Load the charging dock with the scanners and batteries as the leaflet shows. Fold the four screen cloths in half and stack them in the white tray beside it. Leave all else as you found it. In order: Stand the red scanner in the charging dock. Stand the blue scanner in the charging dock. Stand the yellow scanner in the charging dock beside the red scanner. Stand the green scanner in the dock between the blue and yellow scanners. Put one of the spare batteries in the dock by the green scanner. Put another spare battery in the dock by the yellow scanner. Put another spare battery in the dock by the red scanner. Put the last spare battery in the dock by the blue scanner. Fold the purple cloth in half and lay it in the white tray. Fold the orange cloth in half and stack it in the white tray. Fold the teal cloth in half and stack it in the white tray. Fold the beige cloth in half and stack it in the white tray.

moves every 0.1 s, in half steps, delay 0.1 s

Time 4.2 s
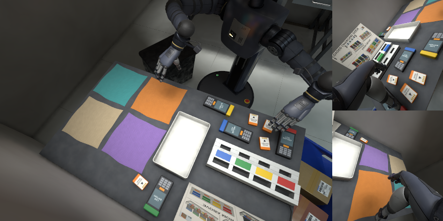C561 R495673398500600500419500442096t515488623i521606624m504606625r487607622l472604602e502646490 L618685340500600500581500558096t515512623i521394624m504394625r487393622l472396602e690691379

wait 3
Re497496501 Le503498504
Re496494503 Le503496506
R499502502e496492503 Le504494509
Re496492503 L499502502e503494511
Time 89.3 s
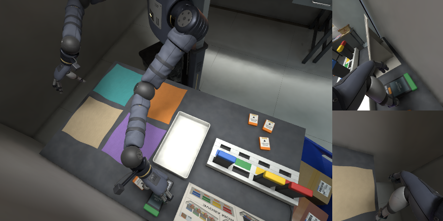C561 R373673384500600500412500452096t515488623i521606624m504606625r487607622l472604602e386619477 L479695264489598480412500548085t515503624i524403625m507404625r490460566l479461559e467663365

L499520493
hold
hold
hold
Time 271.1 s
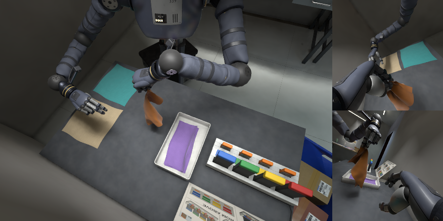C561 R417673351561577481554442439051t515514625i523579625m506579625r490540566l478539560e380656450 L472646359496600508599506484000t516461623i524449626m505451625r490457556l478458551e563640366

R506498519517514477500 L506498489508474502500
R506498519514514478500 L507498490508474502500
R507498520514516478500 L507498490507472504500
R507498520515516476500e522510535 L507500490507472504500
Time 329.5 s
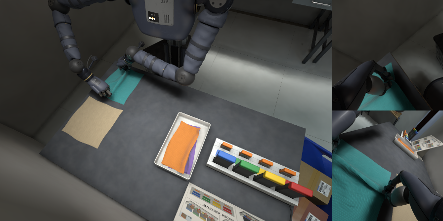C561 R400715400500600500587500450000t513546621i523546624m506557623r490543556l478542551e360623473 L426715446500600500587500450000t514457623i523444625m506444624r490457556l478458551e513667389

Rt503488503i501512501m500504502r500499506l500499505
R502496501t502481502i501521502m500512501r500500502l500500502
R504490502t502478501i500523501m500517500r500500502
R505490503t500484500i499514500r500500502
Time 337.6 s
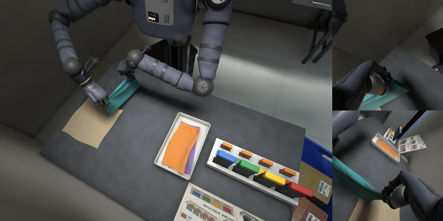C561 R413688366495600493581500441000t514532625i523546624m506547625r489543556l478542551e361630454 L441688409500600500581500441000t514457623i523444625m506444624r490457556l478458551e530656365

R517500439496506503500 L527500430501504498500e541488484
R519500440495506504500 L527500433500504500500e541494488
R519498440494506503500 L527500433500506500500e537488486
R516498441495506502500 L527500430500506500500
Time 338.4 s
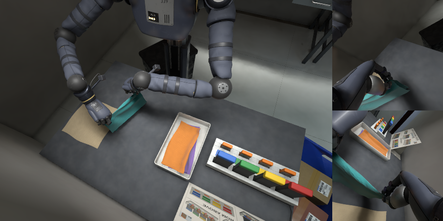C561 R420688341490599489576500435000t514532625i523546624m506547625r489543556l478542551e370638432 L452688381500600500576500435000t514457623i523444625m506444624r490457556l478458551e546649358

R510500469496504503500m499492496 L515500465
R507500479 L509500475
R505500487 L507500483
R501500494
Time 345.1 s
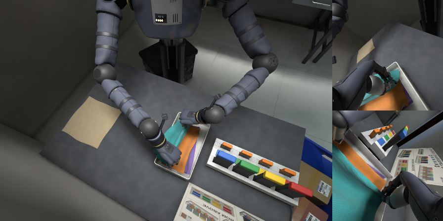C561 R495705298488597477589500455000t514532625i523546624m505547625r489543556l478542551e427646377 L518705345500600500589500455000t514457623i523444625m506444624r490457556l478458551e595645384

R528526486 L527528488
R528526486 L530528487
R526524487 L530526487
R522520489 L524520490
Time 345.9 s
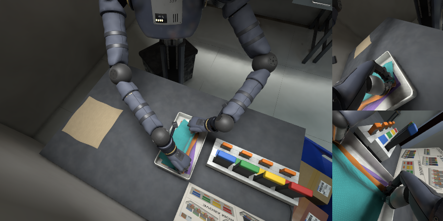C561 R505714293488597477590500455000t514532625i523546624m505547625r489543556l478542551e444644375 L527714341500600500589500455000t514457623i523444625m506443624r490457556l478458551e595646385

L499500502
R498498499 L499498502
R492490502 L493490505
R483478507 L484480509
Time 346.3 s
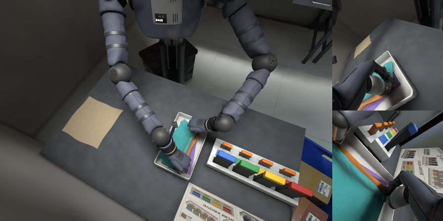C561 R505714293488597477590500455000t514532625i523546624m505547625r489543556l478542551e444644375 L527714341500600500589500455000t514457623i523444625m506443624r490457556l478458551e595646385

R473470512 L474470513e506488494
R469464515 L471464516
R467462514 L468462517
R469462515 L470464518
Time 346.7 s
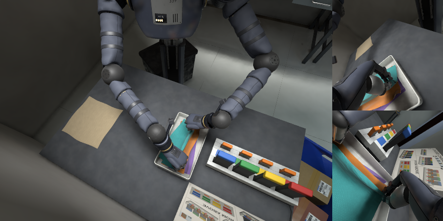C561 R500708296488596476590500455000t514532625i523546624m505547625r489543556l478542551e434644375 L523708343500600500589500455000t514457623i523444625m506443624r490457556l478458551e596644384

R469462515 L471462516
R469460515 L471460516
R470458513 L472460514
R473456512 L474458515
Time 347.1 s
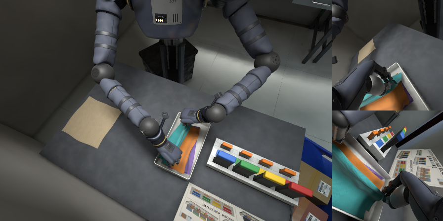C561 R494700299488596476590500455000t514532625i523546624m505547625r489543556l478542551e424644376 L517700346500600500589500455000t514457623i523444625m506444624r490457556l478458551e596643383

R474456511 L474456513
R475456512 L477456513
R475456512 L477456513
R475456512503500499500 L476456514
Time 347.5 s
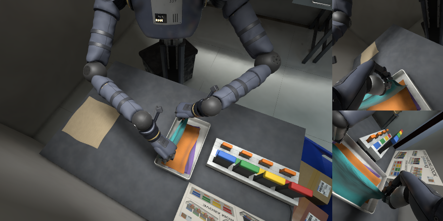C561 R489691301488596476590500455000t514532625i523546624m505547625r489543556l478542551e416641377 L512691348500600500589500455000t514457623i523444625m506444624r490457556l478458551e595641381

R475456512 L476456514
R475456512504500497500e469478499 L478458515
R474458515504500497500 L475460516
R469462519505500498500 L471464520
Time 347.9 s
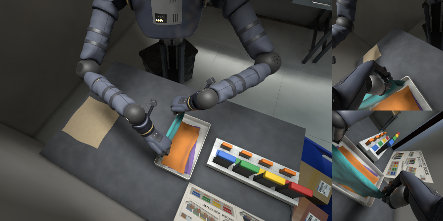C561 R485682304489597478590500455000t514532625i523546624m505547625r489543556l478542551e410638377 L507682351500600500589500455000t514457623i523444625m506444624r490457556l478458551e593639378

R463470521505500498500 L466472525e485490485
R460478524505500498500 L462478527
R458486527 L460484528
R455488528505500498500 L457488529
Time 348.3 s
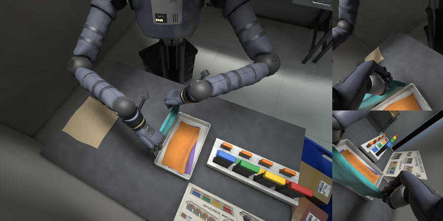C561 R478676308491598481589500455000t514532625i523546624m505547625r489543556l478542551e402635380 L500676356500600500589500455000t514457623i523444625m506444624r490457556l478458551e590637375

R456492526505500498500 L458492527
R456494526505500498500 L457496529
R455498528 L459500530
R455498528504500497500 L457500529
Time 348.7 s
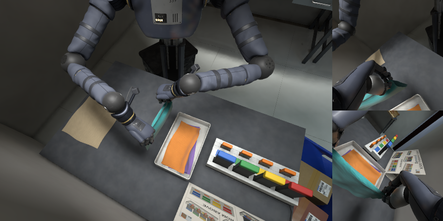C561 R469674314492598484589500455000t514532625i523546624m505547625r489543556l478542551e394635385 L491674361500600500589500455000t514457623i523444625m506444624r490457556l478458551e585639373

R455500528504500497500 L457500529
R456500526 L458500527
R464500519503500499500 L468500521
R476498514503500499500 L476498514
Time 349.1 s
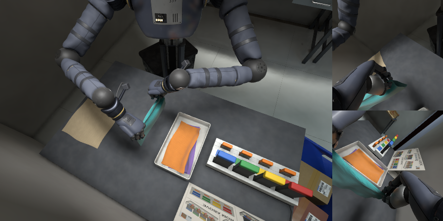C561 R460674320493599486589500455000t514532625i523546624m505547625r489543556l478542551e386634392 L482674367500600500589500455000t514457623i523444625m506444624r490457556l478458551e578641371

R487500507 L488500509
R496500503
R499500502
hold
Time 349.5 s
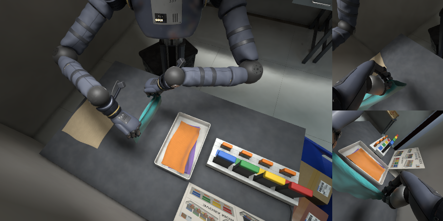C561 R457674321494599487589500455000t514532625i523546624m505547625r489543556l478542551e384634394 L479674369500600500589500455000t514457623i523444625m506444624r490457556l478458551e575641370

hold
hold
hold
hold
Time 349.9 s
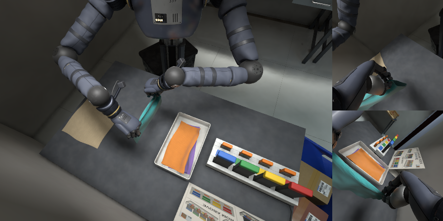C561 R457674321494599487589500455000t514532625i523546624m505547625r489543556l478542551e384634394 L479674369500600500589500455000t514457623i523444625m506444624r490457556l478458551e575641370

hold
hold
hold
hold
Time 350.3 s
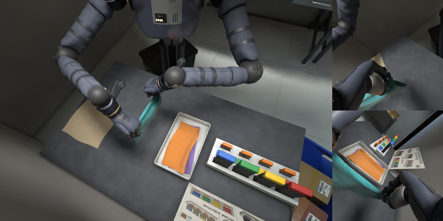C561 R457674321494599487589500455000t514532625i523546624m505547625r489543556l478542551e384634394 L479674369500600500589500455000t514457623i523444625m506444624r490457556l478458551e575641370

hold
hold
hold
hold
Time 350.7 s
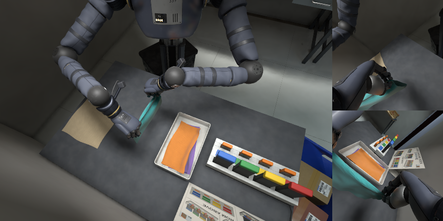C561 R457674321494599487589500455000t514532625i523546624m505547625r489543556l478542551e384634394 L479674369500600500589500455000t514457623i523444625m506444624r490457556l478458551e575641370

hold
hold
hold
hold
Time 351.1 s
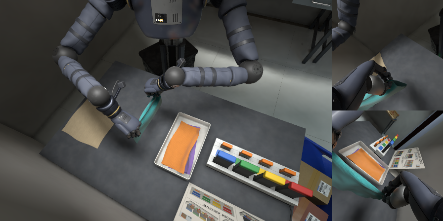C561 R457674321494599487589500455000t514532625i523546624m505547625r489543556l478542551e384634394 L479674369500600500589500455000t514457623i523444625m506444624r490457556l478458551e575641370

hold
R500498504504500497500 L504490505501500498500
R503494511509502496500 L506480510502502496500
R505492516513502493500 L508468515504502497500
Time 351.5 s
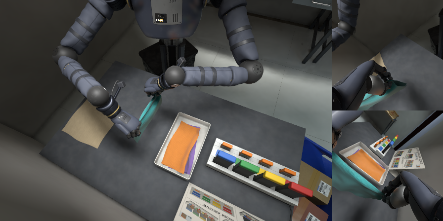C561 R457674322495599489589499455000t514532625i523546624m505547625r489543556l478542551e384634394 L480673369501600500589500455000t514457623i523444625m506444624r490457556l478458551e575641370

R506492522516502491500 L509460521505504498500
R507492524518504487500 L512454520505504498500
R509490525521504486500 L514450521505504496500
R508488527522504485500 L512450520506506494500
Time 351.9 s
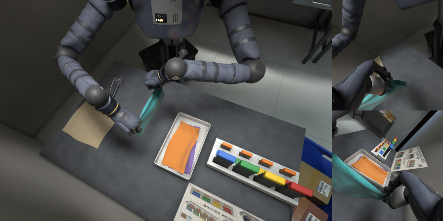C561 R459672327503600501588498452000t514532625i523546624m505547625r489543556l478542551e384634394 L482664373502600503588500452000t514457623i523444625m506444624r490457556l478458551e575638368

R510488528522504485500 L510448519506506497500
R508490527522504485500 L508448518506504497500
R510492528524504486500 L509450516506504497500
R510492528523504487500 L510452515505506496500
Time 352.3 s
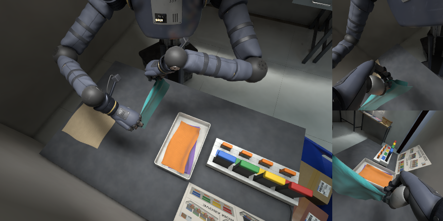C561 R462670333514598516586496449000t514532625i523546624m505547625r489543556l478542551e383635395 L484653377505600507586499449000t514457623i523444625m506444624r490457556l478458551e575633366

R510490528521504486500 L508452514505506496500
R509490530522504485500 L506450510506504497500
R509492530524504486500 L506452510506504497500
R509492530524504486500 L504454509506506497500
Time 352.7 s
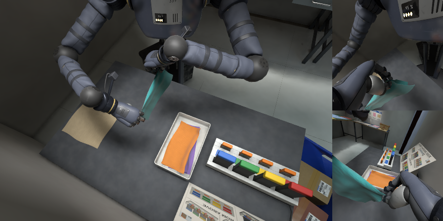C561 R464667339525592530584495446000t514532625i523546624m505547625r489543556l478542551e383636397 L486643380508599511584499446000t514457623i523444625m506444624r490457556l478458551e573628363

R510492528522504485500 L505456507506506494500
R510492528522504485500 L504456505506504494500
R510494528521504486500 L503456504506504497500
R510492528521504486500 L503456504506506497500e486470488
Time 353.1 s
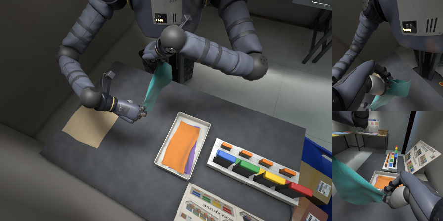C561 R467665345536583544582495443000t514532625i523546624m505547625r489543556l478542551e382638399 L487633382512598515582498443000t514457623i523444625m506444624r490457556l478458551e569623360

R511492526522504485500 L503460504506506497500
R511492526522502485500e493502510 L502460501505504496500
R510494528521502486500e487486507 L501462498505504496500
R510494528521504486500e483480507 L499462497506504497500
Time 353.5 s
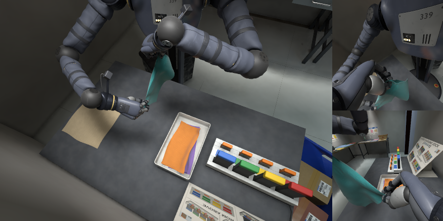C561 R470663351545571555580496440000t514532625i523546624m505547625r489543556l478542551e381639401 L488625382515597518580499440000t514457623i523444625m506444624r490457556l478458551e567617358

R510492528522506485500e485484508 L500464500506506497500
R512492527522504485500e488492509 L498466499505506496500
R512494529521504486500e490494510 L497468496505504496500
R510494528521504486500e492496511 L497470496506504497500
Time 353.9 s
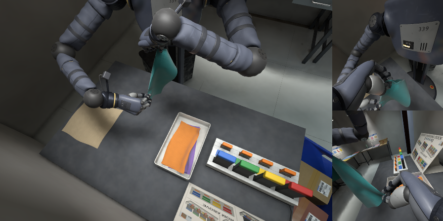C561 R472661358554556563577497437000t514532625i523546624m505547625r489543556l478542551e378636403 L487617382519596522578499437000t514457623i523444625m506444624r490457556l478458551e563612356

R510494528522504485500e492500511 L500470496506506497500e491470495
R512494525519504485500e494502511 L498474495e496464495
R511496522517504489500e496504511 L497478496504504497500e497468496
R507496517514502492500e497504510 L499484497
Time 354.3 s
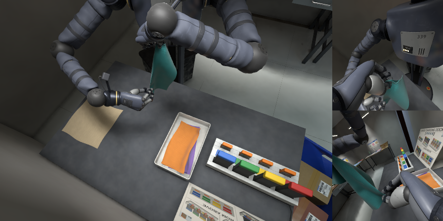C561 R474659363560542568576499434000t514532625i523546624m505547625r489543556l478542551e376636406 L487612381521595524576500435000t514457623i523444625m506443625r490457556l478458551e561607355

R504498514508500493500 L499490497503502499500
R502500505504500497500 L499494497
hold
R500500500 L500498500
